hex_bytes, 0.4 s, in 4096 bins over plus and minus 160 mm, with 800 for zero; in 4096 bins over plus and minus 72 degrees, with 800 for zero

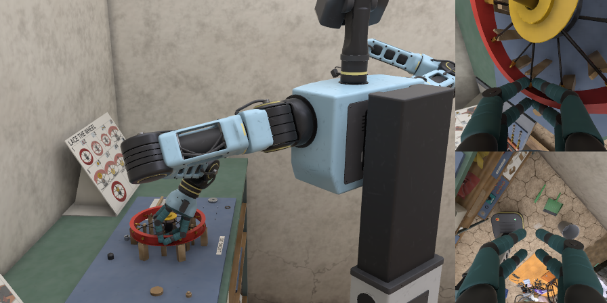R 401 350 1557, 0 100 0, 80 0 59, 13, tips 19 -14 131, 19 15 131, -19 15 131, -19 -14 131. L -183 596 1154, -50 84 -22, 84 53 10, 2, tips 19 8 129, 19 -10 131, -19 -6 129, -19 7 129. Base. Camera 683, -1 30 95, 100 2 0

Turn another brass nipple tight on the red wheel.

801805802800800800E2D80080080080080080080080080080080080081478E7CF56C7DA99AF4580081C8038007E28088007EC80780080C804800800800
